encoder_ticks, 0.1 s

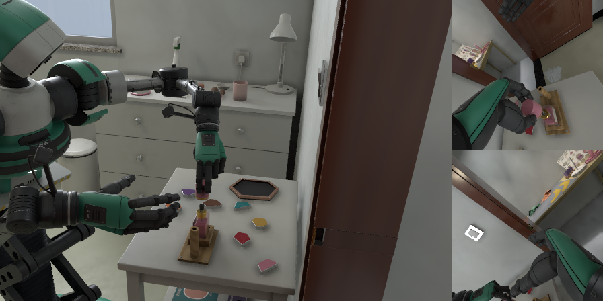R joints 37 20 -2 111 68 -59 62, 584 -93 300, 10 99 -8, 99 -10 -6, 96, tips 15 -12 123, 21 106 124, 4 106 125, -13 107 122, -28 104 102. L joints 101 64 -84 108 98 -60 -9, 527 174 173, -1 -1 -100, -62 78 0, 27, tips 15 -27 124, 25 -69 125, 5 -69 125, -10 -43 56, -22 -42 51. Torso joints 194. Camera 1058 -648 708, -45 79 -41, 86 51 4
2468,2273,2022,3313,2822,1378,2753,96,15,-12,123,21,106,124,4,106,125,-13,107,122,-28,104,102,3199,2775,1094,3271,3163,1370,1946,27,15,-27,124,25,-69,125,5,-69,125,-10,-43,56,-22,-42,51,194

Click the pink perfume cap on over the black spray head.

2465,2273,2022,3310,2823,1380,2749,96,15,-12,123,21,106,124,4,106,125,-13,107,122,-28,104,102,3198,2776,1070,3273,3159,1392,1942,12,18,-58,113,22,-52,121,5,-54,119,-11,-42,56,-21,-41,52,196
